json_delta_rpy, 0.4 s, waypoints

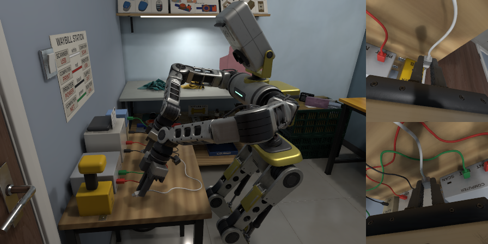R 514 32 86, 45 -21 -87, 41 91 -1, 16. L 548 257 57, 49 11 -87, -23 97 0, 16. Base. Camera 535 922 584, -18 -90 -39, -98 19 0

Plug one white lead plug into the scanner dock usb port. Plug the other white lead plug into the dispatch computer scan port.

{"right": {"position": {"x": 49.9, "y": 25.3, "z": -32.4}, "rotation": {"roll": 0.3, "pitch": -0.5, "yaw": 16.8}, "grip": 0.00}, "left": {"position": {"x": 34.5, "y": -3.2, "z": -8.6}, "rotation": {"roll": 0.0, "pitch": 0.0, "yaw": -16.4}, "grip": 0.00}, "base": {"forward": -0.1, "left": 0.0, "turn_left": 0.0}}
